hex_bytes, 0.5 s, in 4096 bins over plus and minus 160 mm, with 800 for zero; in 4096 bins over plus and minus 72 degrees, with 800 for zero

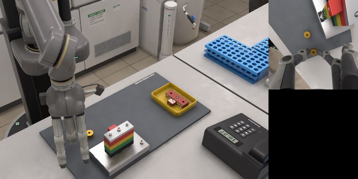R -171 697 632, 0 100 0, 22 0 -98, 18, tips 0 -21 175, 30 105 172, 0 20 177, -30 109 169. Base. Camera 769, 1 65 76, 100 -2 0

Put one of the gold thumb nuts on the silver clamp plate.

8FA8B43E8804801404F978008008008007F2808800800800800793847800800800
